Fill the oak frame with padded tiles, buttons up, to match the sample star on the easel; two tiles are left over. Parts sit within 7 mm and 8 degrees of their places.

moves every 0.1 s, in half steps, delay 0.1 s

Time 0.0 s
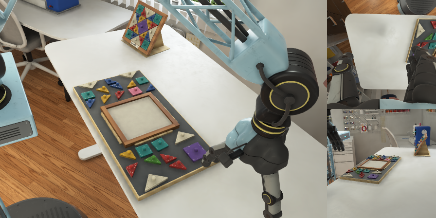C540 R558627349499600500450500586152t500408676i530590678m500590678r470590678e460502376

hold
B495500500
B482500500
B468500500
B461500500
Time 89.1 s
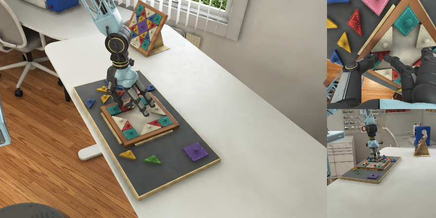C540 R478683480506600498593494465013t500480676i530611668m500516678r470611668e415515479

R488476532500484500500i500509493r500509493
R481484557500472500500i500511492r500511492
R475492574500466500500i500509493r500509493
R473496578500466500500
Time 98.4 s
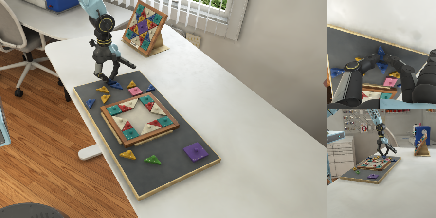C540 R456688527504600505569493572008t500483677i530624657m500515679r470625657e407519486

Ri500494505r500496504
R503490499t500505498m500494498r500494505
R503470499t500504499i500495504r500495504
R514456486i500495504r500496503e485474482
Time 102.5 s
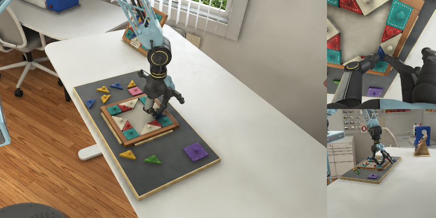C540 R513685472504600505569494572009t500483677i530611667m500515678r470611667e449518455

R500496500t500499500m500502500
R500482506500498500500t500495500i500501499m500505500r500501499
R498470516500494500500i500507495r500507495
R490472550500484500500i500510493r500510493
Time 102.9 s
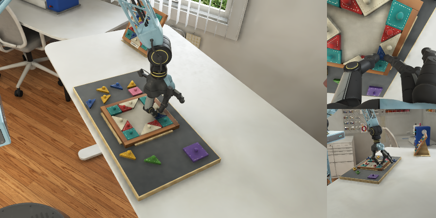C540 R513684472504600505569494573013t500481677i530611667m500518678r470611667e448517455

R484484584500476500500i500510493r500510493
R481494604498474499500t500499499i500507495r500506495
R482498606498472499500i500504497r500503497
R482498606500470500500i500502498r500503497
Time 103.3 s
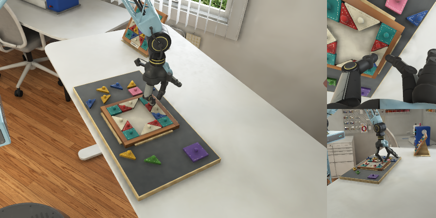C540 R509679491503600505554494584020t500478676i530623658m500521678r470622660e442518463

R482500606502472501500r500504496e484524543
R481506604502472501500i500501499
R482510596500474500500i500504497
R488518568500480500500r500503497
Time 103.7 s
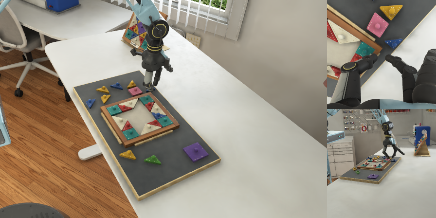C540 R505680513502600505535494594020t500477676i530622659m500521678r470622660e439524472

R494522538503488499500i500502498
R496516516
hold
Rr500503497
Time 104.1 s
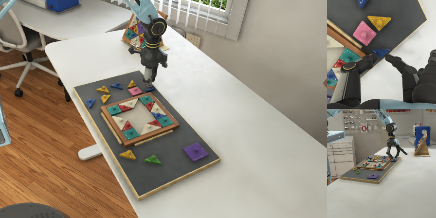C540 R504684521502600506528494596020t500477676i530625656m500521678r470621661e439527475

R501500498500500500500
R501502498
R500512500r500503497
R499520502
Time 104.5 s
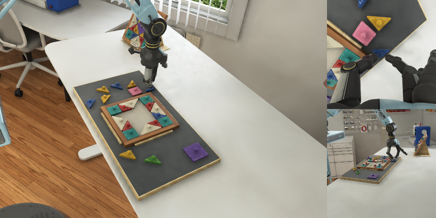C540 R504684521502600506528494596020t500477676i530625656m500521678r470620662e440527475

R499520502r500503497
R500514500r500503497
Rr500503497
R501502498r500503497
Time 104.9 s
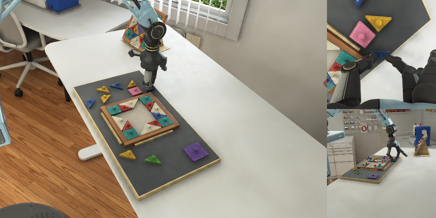C540 R504688521502600506528494596020t500478676i530625656m500521678r470617664e441530476

Rr500504496
hold
Rt500501501m500497500r500509492
Rt500504501m500494500
hold
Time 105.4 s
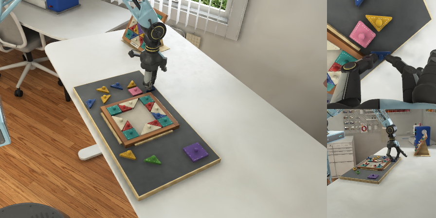C540 R504688521502600506528494596016t500479676i530625656m500518679r470618663e441530476

Rt500505500m500494500
Rt500506500m500494500
Rm500499500
Rt500502499i500498502m500495498r500504496
Rt500502498i500494505m500494497r500501499
